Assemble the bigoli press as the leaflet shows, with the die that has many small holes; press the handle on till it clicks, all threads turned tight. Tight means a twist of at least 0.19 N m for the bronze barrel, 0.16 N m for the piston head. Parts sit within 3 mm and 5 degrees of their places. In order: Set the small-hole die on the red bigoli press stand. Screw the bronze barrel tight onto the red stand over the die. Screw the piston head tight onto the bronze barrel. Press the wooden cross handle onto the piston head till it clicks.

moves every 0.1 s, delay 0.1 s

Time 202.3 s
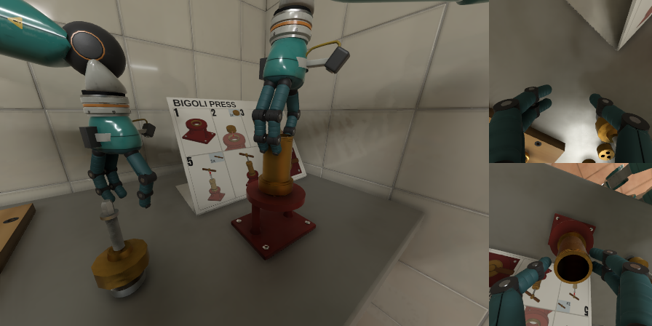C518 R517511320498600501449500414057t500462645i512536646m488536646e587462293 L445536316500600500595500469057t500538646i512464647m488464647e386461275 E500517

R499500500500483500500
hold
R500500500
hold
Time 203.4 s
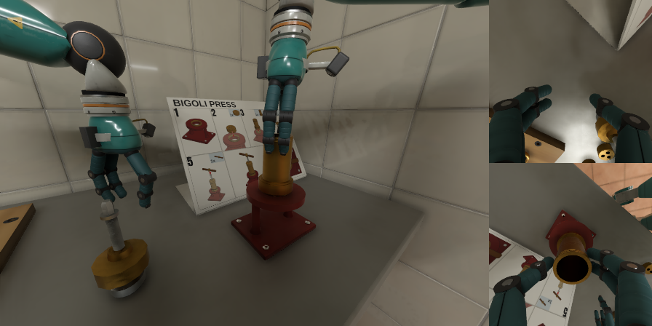C518 R516511320497600500469499405048t500467645i512532646m488533647e587462293 L445536316500600500595500469057t500538646i512464647m488464647e386461275 E500517

Rt500505500i500501500
Rt500505499i500495499m500494499
Rt500517495i500485497m500484497
Rt500528489i500475493m500476494
Rt500530488i500474492m500475493
R500500500500506500500t500532487i500474491m500474492
R500500500500517500500
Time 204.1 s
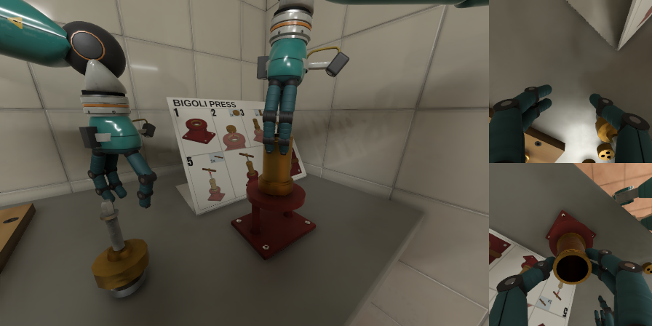C518 R516511320497600500469499405041t500471645i512529646m488531646e587462293 L445536316500600500595500469057t500538646i512464647m488464647e386461275 E500517

R500500499500531500500t500531487e501495499
R500500499500544500500
R500500499500552500500
R500500499500556500500
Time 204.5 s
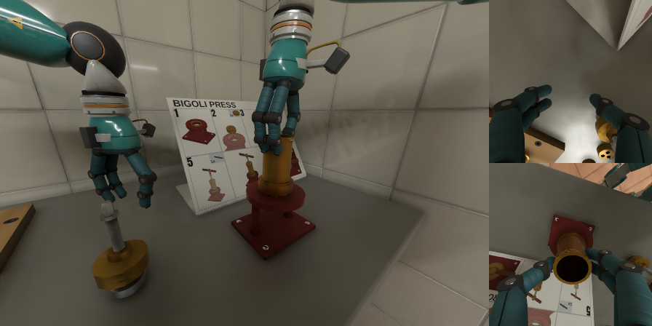C518 R516512320498600501433499426041t500472645i512529646m488531646e587462292 L445536316500600500595500469057t500538646i512464647m488464647e386461275 E500517

R500500499499556500500
R500500499499556500500e498495501
R499500499500555500500
R499500499500555500500
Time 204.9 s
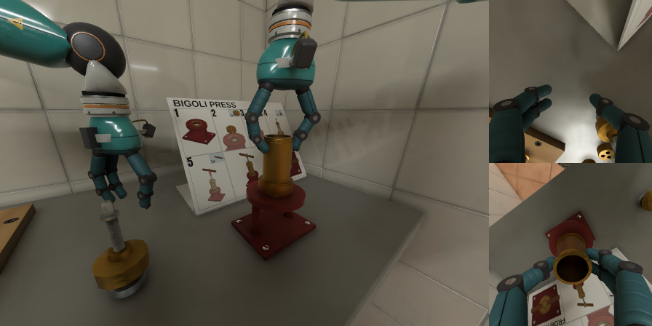C518 R516512319499600502401499489041t500472645i512529646m488531646e586461293 L445536316500600500595500469057t500538646i512464647m488464647e386461275 E500517

R499500500499555500500
R499500500499556500500e497496500
R499500500499556500500
R499500500500556500500
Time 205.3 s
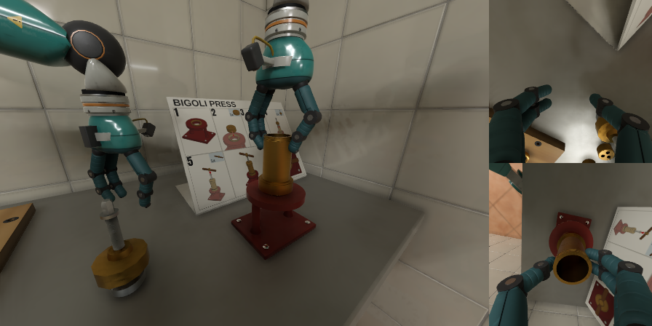C518 R516512319501600502432500573041t500472645i512529646m488531646e585459293 L445536316500600500595500469057t500538646i512464647m488464647e386461275 E500517

R499500500500555500500
R499500501499555500500e497496501
R500500501499556501500
R500499501500555501500
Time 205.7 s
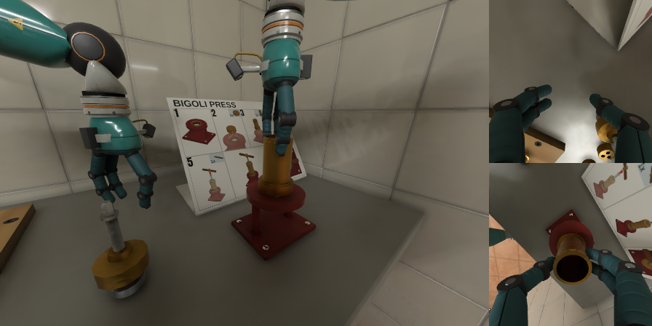C518 R515512319502600500507500600041t500472645i512529646m488531646e584458293 L445536316500600500595500469057t500538646i512464647m488464647e386461275 E500517

R500500501499555500500
R500500501499556500500
R500500501499556500500e501495499
R501500501499555501500
